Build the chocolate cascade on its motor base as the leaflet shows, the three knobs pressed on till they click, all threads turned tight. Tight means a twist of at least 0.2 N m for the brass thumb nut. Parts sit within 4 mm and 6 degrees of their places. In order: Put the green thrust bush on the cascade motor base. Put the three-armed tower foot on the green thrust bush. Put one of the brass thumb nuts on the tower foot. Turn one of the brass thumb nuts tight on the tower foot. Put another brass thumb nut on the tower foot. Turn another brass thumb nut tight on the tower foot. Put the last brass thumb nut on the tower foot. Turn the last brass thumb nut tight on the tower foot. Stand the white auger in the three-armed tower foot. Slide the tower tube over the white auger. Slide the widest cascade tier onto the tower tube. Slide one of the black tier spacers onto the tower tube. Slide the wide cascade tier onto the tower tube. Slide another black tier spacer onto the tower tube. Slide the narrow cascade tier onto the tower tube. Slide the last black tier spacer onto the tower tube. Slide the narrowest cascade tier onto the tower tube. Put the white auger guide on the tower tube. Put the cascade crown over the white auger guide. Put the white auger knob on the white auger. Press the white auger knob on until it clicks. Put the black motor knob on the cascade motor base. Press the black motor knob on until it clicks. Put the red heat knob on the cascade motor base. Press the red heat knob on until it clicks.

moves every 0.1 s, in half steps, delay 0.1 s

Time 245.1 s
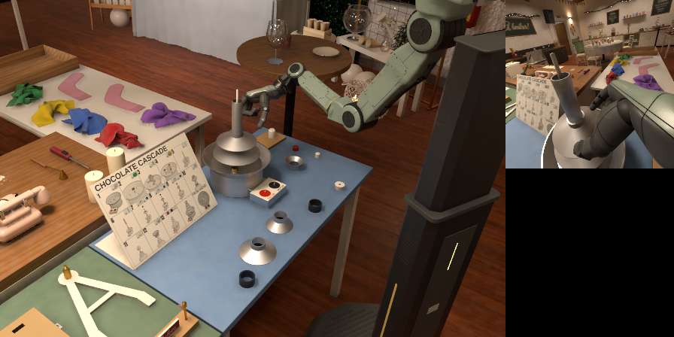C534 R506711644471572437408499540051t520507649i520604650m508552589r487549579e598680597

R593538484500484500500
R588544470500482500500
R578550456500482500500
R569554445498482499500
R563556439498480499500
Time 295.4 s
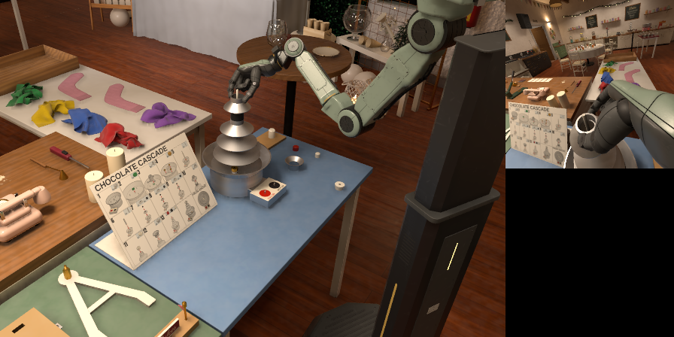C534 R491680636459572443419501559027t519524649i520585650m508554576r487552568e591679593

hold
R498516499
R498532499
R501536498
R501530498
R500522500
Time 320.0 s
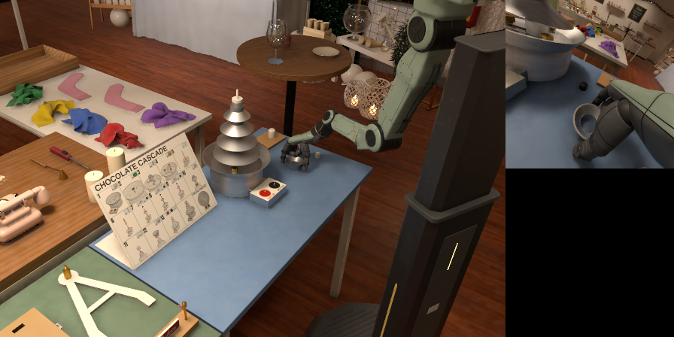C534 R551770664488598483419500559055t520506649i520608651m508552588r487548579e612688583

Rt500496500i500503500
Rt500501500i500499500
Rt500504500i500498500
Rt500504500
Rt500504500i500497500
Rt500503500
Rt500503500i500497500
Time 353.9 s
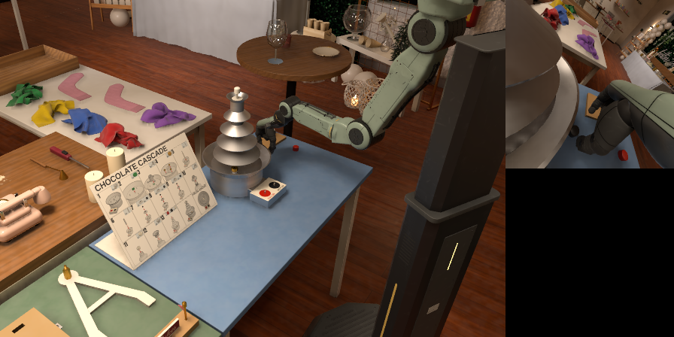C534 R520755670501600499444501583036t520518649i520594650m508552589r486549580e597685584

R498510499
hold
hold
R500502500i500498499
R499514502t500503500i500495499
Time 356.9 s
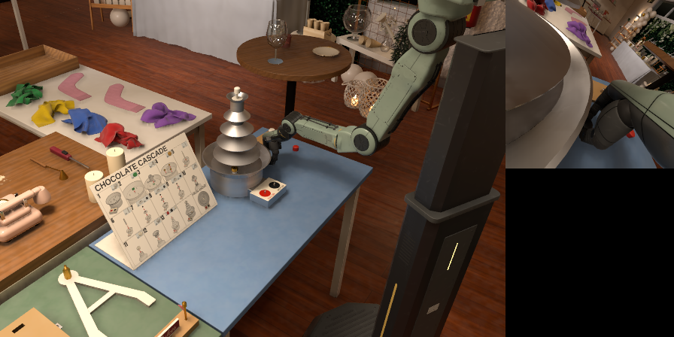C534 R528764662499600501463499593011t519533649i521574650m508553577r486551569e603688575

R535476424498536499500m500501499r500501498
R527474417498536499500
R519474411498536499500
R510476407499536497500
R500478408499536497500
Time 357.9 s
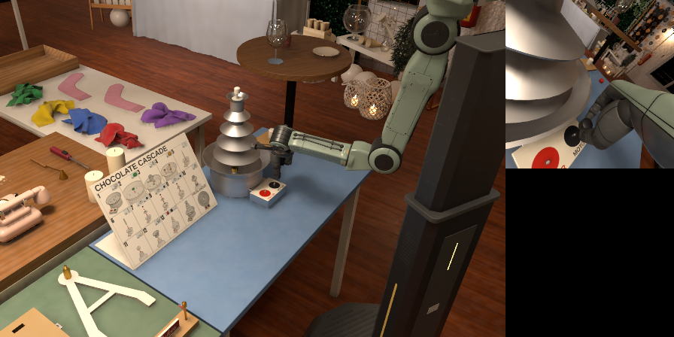C534 R530753621499600502524498597012t519533649i521574650m508554576r486552567e609691560

R491516489
R498514496
hold
hold
hold
R499502502499502502500
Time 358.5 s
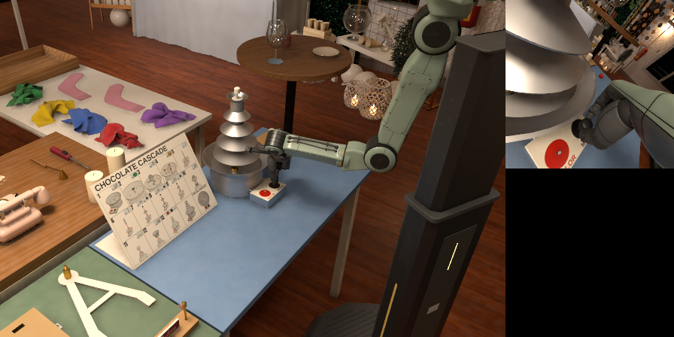C534 R528755618500600501527499596012t519533649i521574650m508554576r486552567e606691560

R499506502497502501500
R501510503497500501500
R501510503
R502510501
R500510500
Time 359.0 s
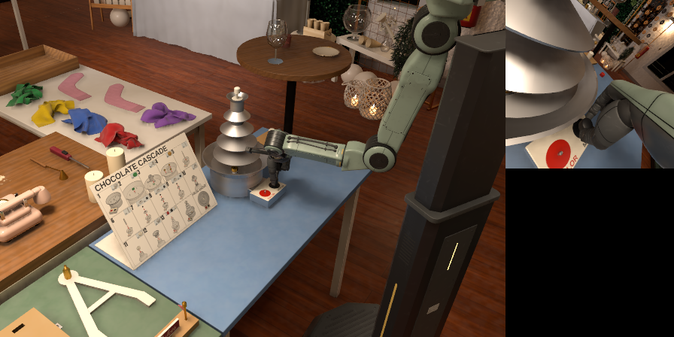C534 R528757618499600499528501596012t519533649i521574650m508554576r486552567e605690561

R500510500
R498508499
R500506500
hold
hold
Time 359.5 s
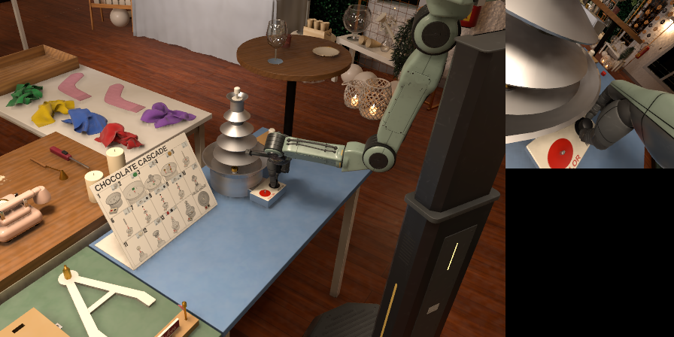C534 R528759618499600499528501596012t519533649i521574650m508554576r486552567e605690561

hold
hold
Rt501507499i501492498
Rt501500500i500499500
Rt500499500i500501500
hold
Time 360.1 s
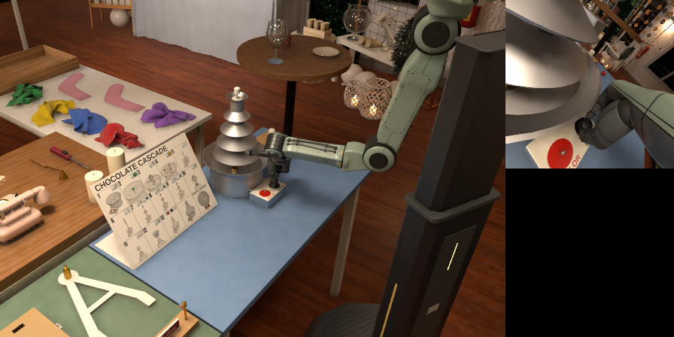C534 R528760618499600499528501596014t520531649i521575651m508554576r486552567e605690561

Rt500500499i500501500
Rt500499500
Rt500496500i499505500m500500501r500500501
Ri499506499m500501504r500498506
Rt500499500m500498508r500497508
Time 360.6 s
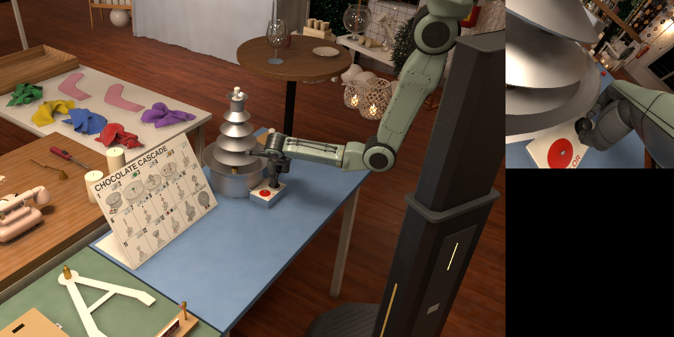C534 R528760618499600499528501596018t519529649i520578651m508554577r486551568e605690561

Rt500501500m499498509r500497508
R500498500t500503500r500499506
R500492500i500499500r500500504
R499480497m500500503
R501468496t500501500r500500502
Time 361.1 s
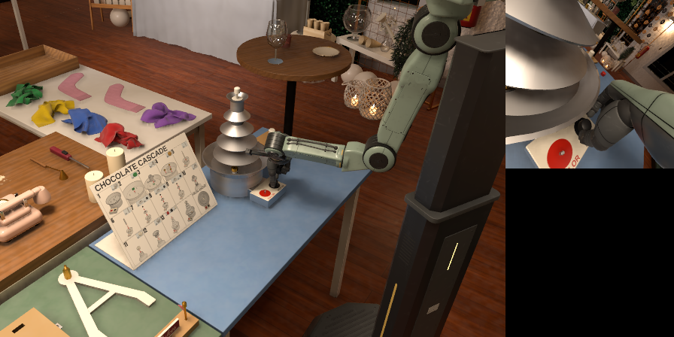C534 R528758618499600499528501596018t520530649i520582650m508552586r486548578e605690561

R501470496m500500503
R499486497
hold
hold
hold
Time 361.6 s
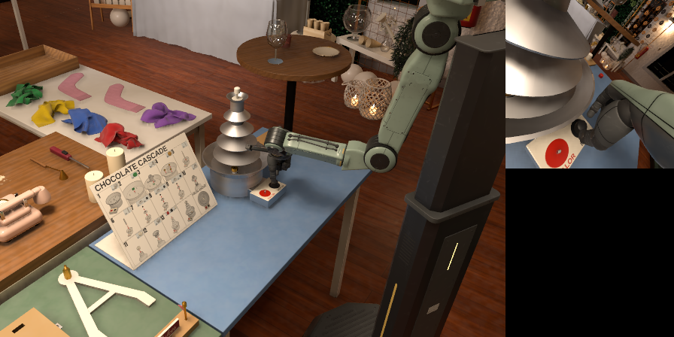C534 R528754618499600499528501596017t520531649i520582650m508552589r486548580e606691560

Rt500503500i500497500
Rt500505500i501495500
hold
Rt500504500i501495500
Rt500504500i500495500
Rt500504500i500495500
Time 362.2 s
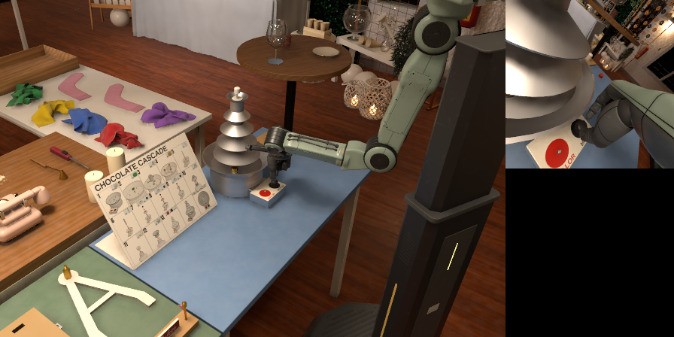C534 R528754618499600499528501596009t520536649i521577650m508552589r486548580e606691560

Rt499504500i500495500
Rt499504500i500495500
Rt500504500i501495500
Rt500505500i501495500
Rt500505500i501495500
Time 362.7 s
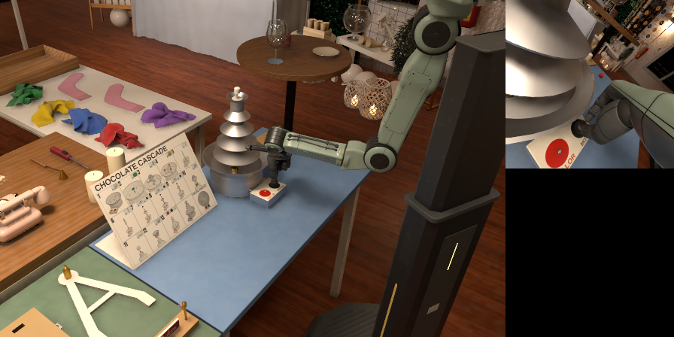C534 R528754618499600499528501596000t519543649i522568650m508552589r486548580e606691560

Rt500505500i500495500
Rt500505500
R500502500t500503499i500496499
Rt501509497i502490497m500500498r500500498
R500504500t501505498i501495498m500500496r500500496
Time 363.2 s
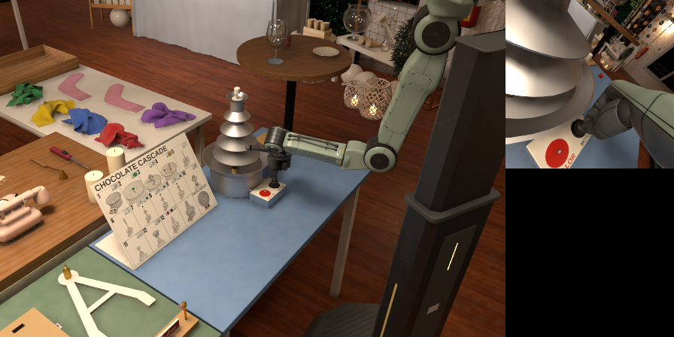C534 R528754618499600499528501596000t519548649i522564651m508552589r486548580e606691560

R500504500i501495499
R500504500t500504499i500497499m500500496r500500497
R500506500i500499500m500500499r500501499
R500508500t500506499i500496499m500500499r500501499
R500508500i501496499m500500499r500501499
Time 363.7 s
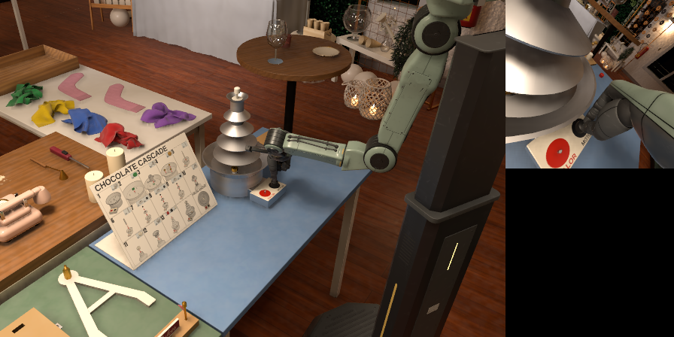C534 R528755618499600499528501596000t519548649i522563651m508552584r486549575e606691560

R500506500t501504499
R500508500t501505498i501495498
R500510500t501509497i501491497
R500512500t502520492i503480492m500500498r500500498
R501514498t503521493i504479492m500500496r500501497
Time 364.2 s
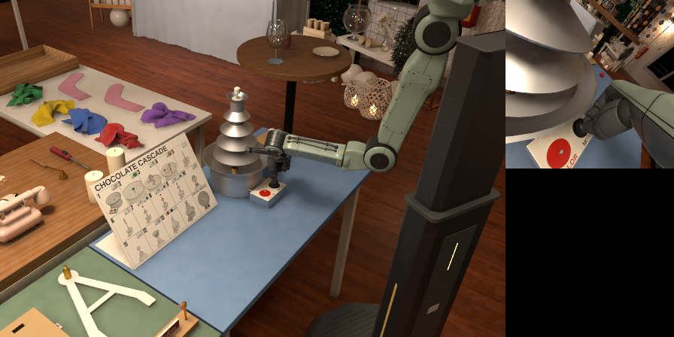C534 R528756618499600500528500596000t519549649i522563650m508552583r486549574e605690561

R501516498r500501497
R503518499t503519493i504481492m500500496r500501497
R503520499t501504499i501496499m500501500r500500499
R497502501t501505498m500500504r500499503
R497502501t501515495i498486495m500500503r500499502
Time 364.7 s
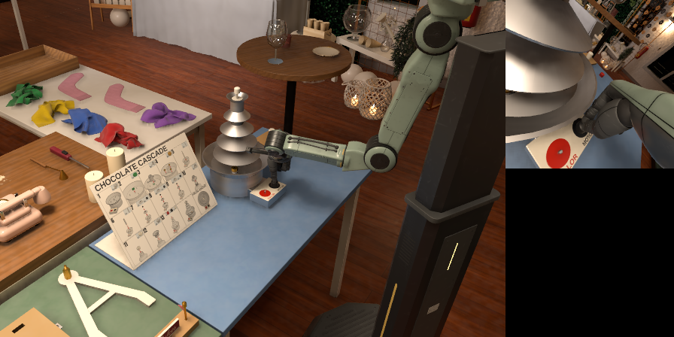C534 R528756618499600500528500596000t520549649i527561651m508553578r486551570e605690560

Rt501513496i500487496
Rm500501498r500500499
Rt501505499i500496499m500500499
Rt501502500i500499500m500500503r500500502
R501502498i500501500m500499506r500499505
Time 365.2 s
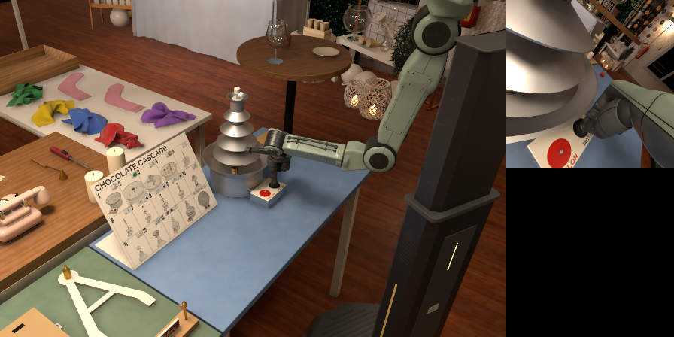C534 R528756618499600500528501596000t518548649i523562650m508553581r486550572e605690561

R501496498t501505498i500497499m500500506r500499505
R501492498t502514495i502487495m500500501r500500501
R500492500t503516494i503483494m500500497r500501497
R500496500t503518494i503481493
Rm500500496r500500497
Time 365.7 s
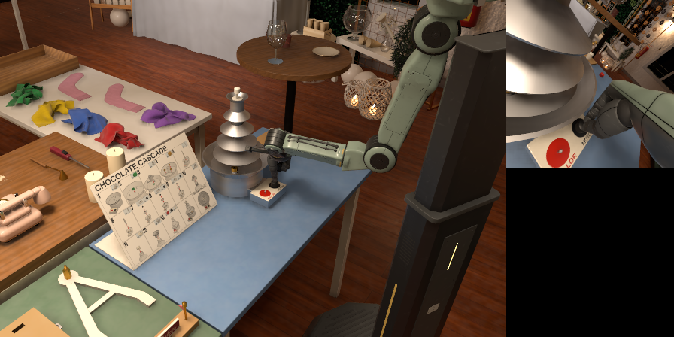C534 R528755618499600499528501596000t518550649i522563650m508552585r486549575e606691560

Rt503514495i502486495m500500496r500501497
Rt502507498i501493498m500501497
Rm500500501r500500501
hold
Rt502503499i501497499
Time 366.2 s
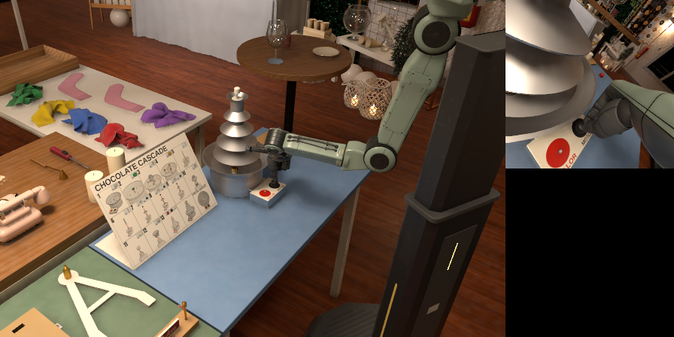C534 R528755618499600499528501596000t517549649i522563651m508553582r486550573e606691560

Rt502501499i501499500m500500503r500499502
Rt501500499i500501500m500500504r500499504
Rt501502499i500501500m500500505r500499504
Rt501504499i500498500
Rm500500501
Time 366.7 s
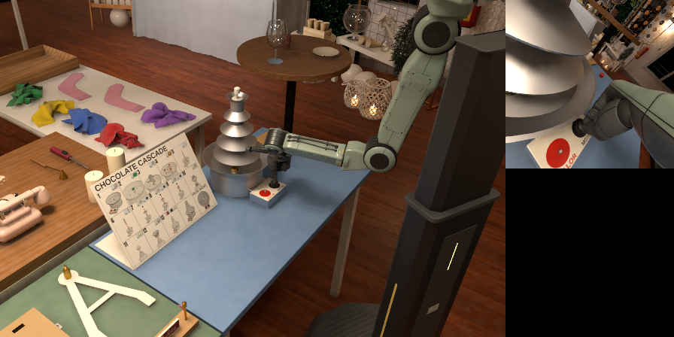C534 R528755618499600499528501596000t518547649i523562650m508552587r486549577e606691560

hold
R500498500t501504499i500497499m500500498r500500499
R502488501t501496500i499505501m500500499r500500499
R504478508t501480501i498521502m500500502r500500501
R511480527501500506500t501473500i497528500m500500504r500500503
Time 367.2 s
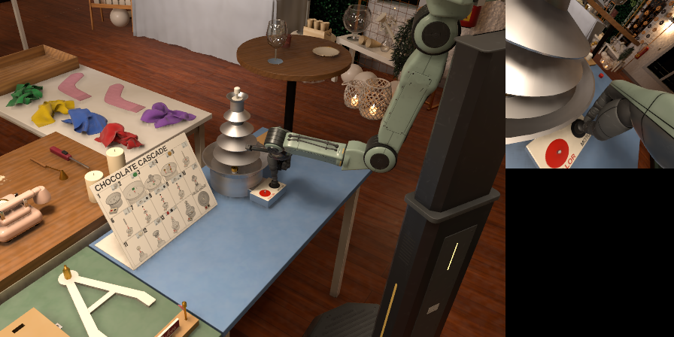C534 R528752618499600500528501596000t519543649i522570652m508552587r486548577e606691560

R521488548502500511500t500475500i498526499
R531492572502500516500t500486499i499514498
R538494586505500518500
R541498593506500516500
R540504595506500516500i500499500
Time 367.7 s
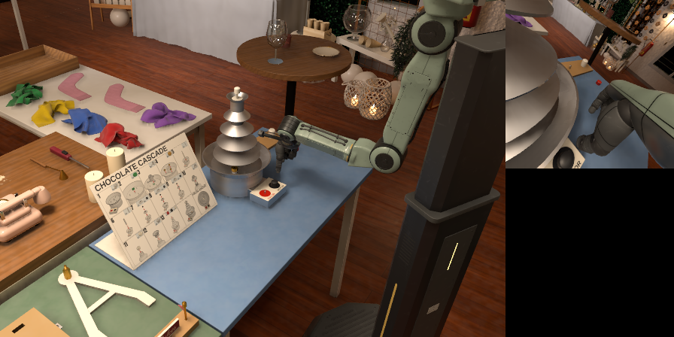C534 R536750638486599501527503596036t519518648i520595650m508552590r486549579e613691561

R538512596505500513500
R538518596506502509500
R537520595507502507500
R537518595507502507500
R538514596505502506500
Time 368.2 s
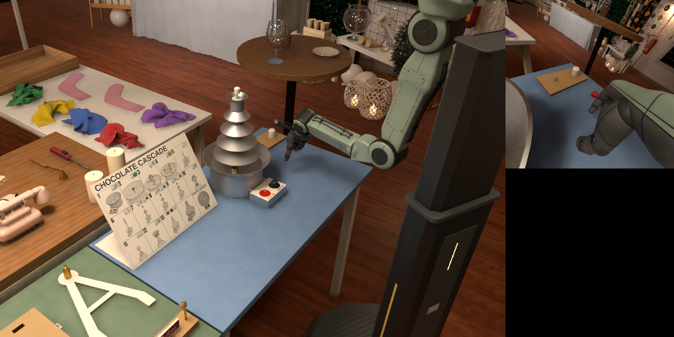C534 R546755665476597505528502596036t519518648i520594650m508552590r486549579e612691567

R537510598505502506500
R537510598505500506500
R537508595504500508500
R534506589504502508500
R529506578505502506500
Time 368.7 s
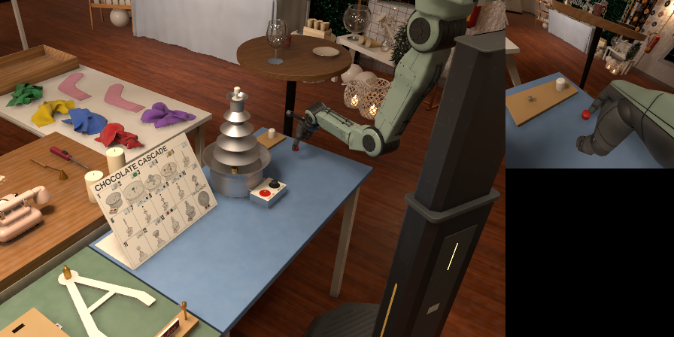C534 R556757691470595508528501596036t519518648i520594650m508552590r486549579e608688581

R521508555504500505500
R512508532
R504504515
hold
hold
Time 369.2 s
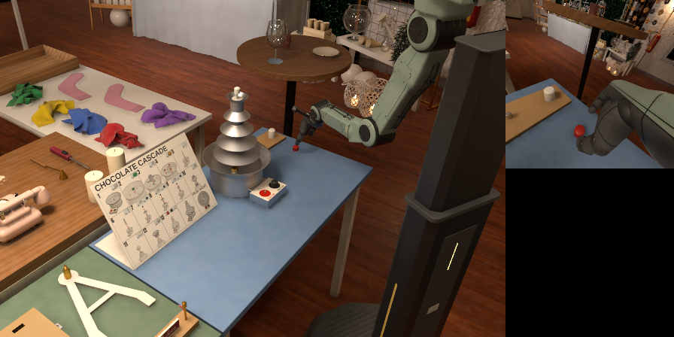C534 R559759699467594509528500596036t519518648i520594650m508552590r486549579e607686588

hold
R496516499502500501500t501503500i500496499
R493530500t501505500i500495499
R492540502t500505500i500495500
R492542504t500504500i500496500
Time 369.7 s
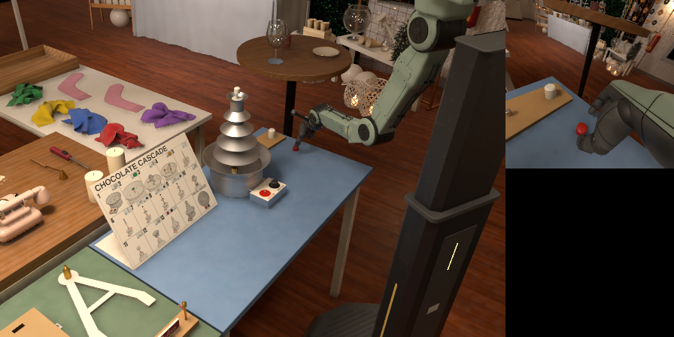C534 R557764700467594510528500596030t520522648i520590650m508552590r486549579e606685590

R494538501t500503500i500496500
R494528501502502501500t500503500i500496500
R498516499t500503500i500496500
R500504500t500504500i500496500
Rt500504500i500496500
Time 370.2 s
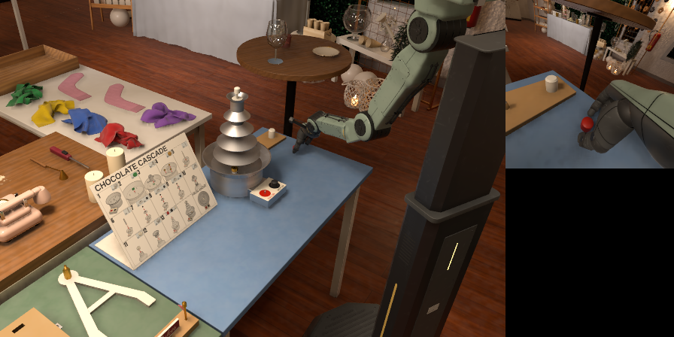C534 R556771700467594511529499596023t520526648i520585650m508552590r486549579e604683593

Rt500504500i500496500
Rt500504500i500496500
Rt500504500i500496500
Rt499504500i500496500
Rt499504500i500496500
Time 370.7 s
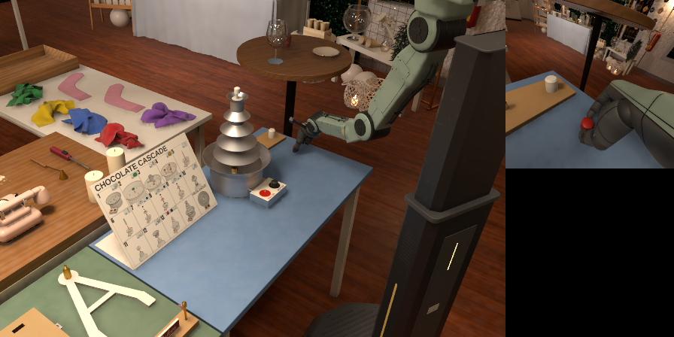C534 R556771700467594511529499596015t520532649i520579650m508552590r486549579e604683593

Rt500504500i501496500
Rt500502499i500497499
Rt501507498i501493498m500500497r500500498
Rt502512496i502488496m500499496r500500496
R500498500t502513497i502488497
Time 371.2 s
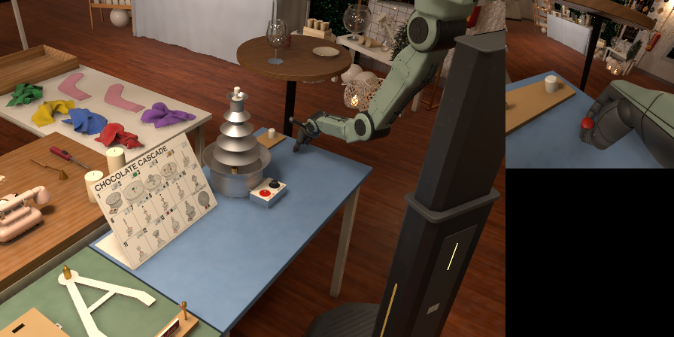C534 R556771700467594511529499596011t520534648i521576650m508552587r486549577e604683593

R498488496t501513497m500500496r500500497
R495480489i502488497m500500496r500500497
R489480470m500500496r500500497
R480482448m500500496r500501497
R470480426i501487496m500500496r500501497
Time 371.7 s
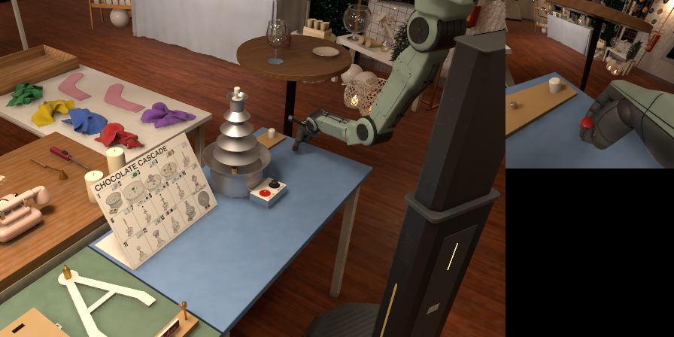C534 R554766694467594511529499596010t520535648i522576650m508552581r486549572e606686585

R466478411498498499500
R469478404m500501497r500501497
R470478402
R474480400
R477480399t502512497m500501498r500501498
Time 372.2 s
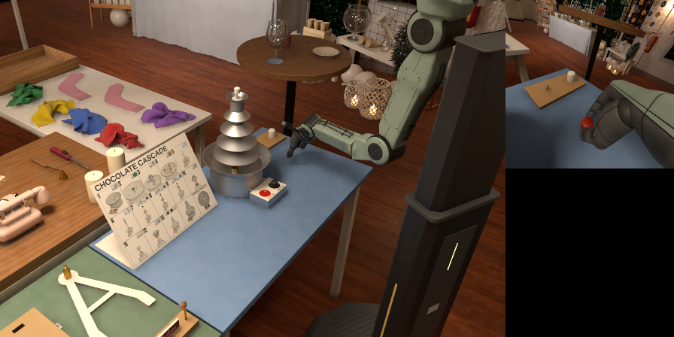C534 R546760670467594510528499596011t520535648i521576650m508553577r486550569e611690570

R479478399
R481478400
R482480398
R481482397
R478482398
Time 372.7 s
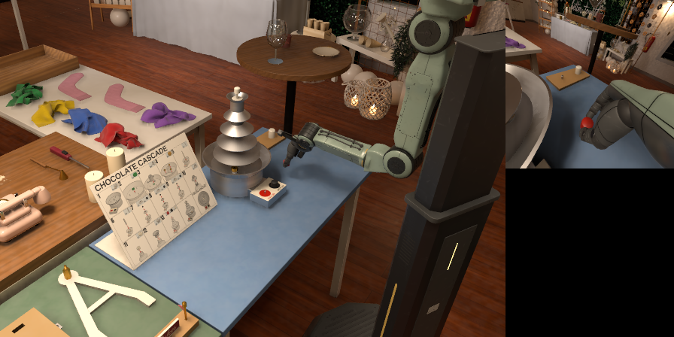C534 R541754640467594511529499596011t520535648i521576650m508554575r486551567e624692554

R476484401
R471486400
R463490402
R450498410497498498500
R436504423
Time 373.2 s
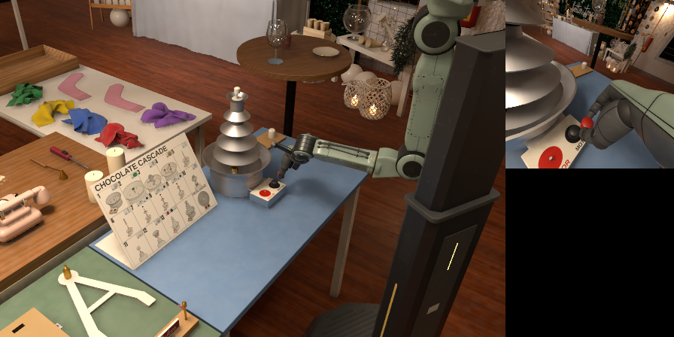C534 R532750613468594511528499596011t520535648i521576650m508554575r486551567e628692553

R435510443
R442516465
R462520484
R483522493
R497514498
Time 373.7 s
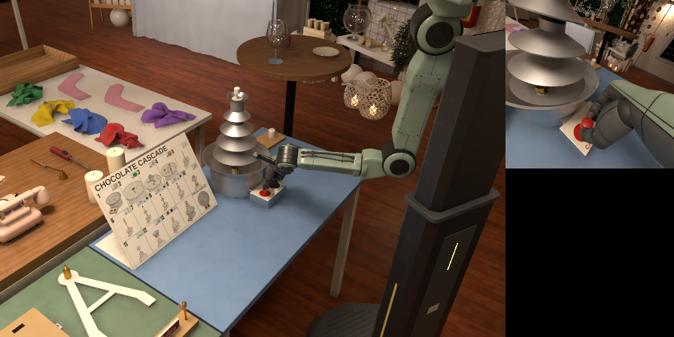C534 R520755604468594510528499596011t520535648i521576650m508554575r486551567e618692556

hold
R500500500
hold
hold
R498504499
R497508501498500499500
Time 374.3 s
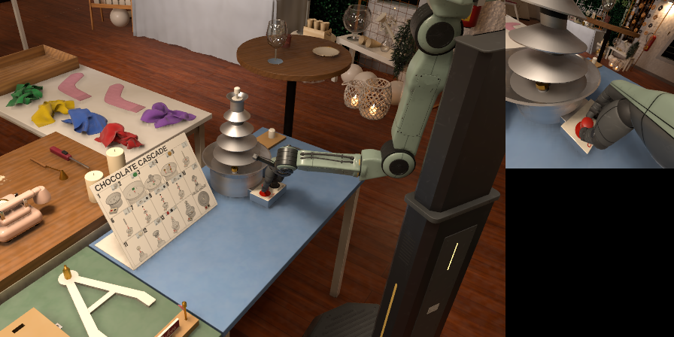C534 R519756604468594509528500596011t520535648i521576650m508554575r486551567e617692556

R499510502
R500510500
R500510500
R500510500
R500510500
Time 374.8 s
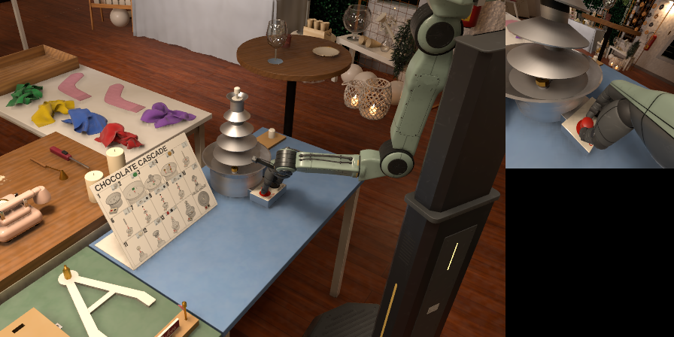C534 R519759604469595509528500596011t520535648i521576650m508554575r486551567e616692556

R500510500
R500506500t500513497
hold
hold
Rt501510497i502490497
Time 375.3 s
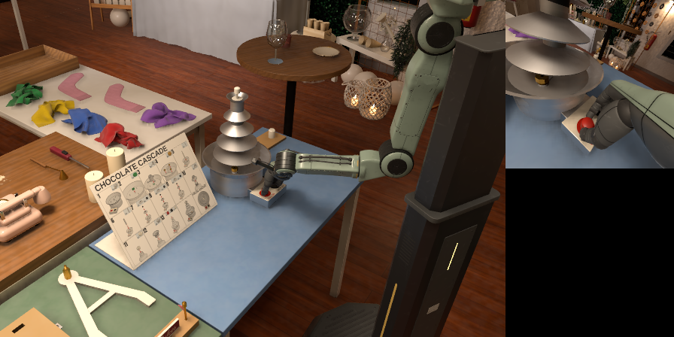C534 R519760604469595509528500596011t519535648i521576650m508554575r486551567e616692556

Rt500504499i500496499
Rt500499500i500501500
hold
Rt500499500i500501500
hold
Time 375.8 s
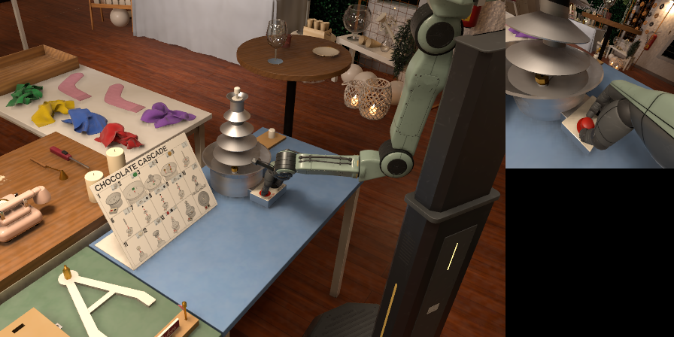C534 R519760604469595509528500596014t519533648i521578650m508554575r486551567e616692556

Rt500498500i499501500
Ri500501500
hold
R500494500i500501500m500499506r500498505
R500488500i499502500m500498509r500497507
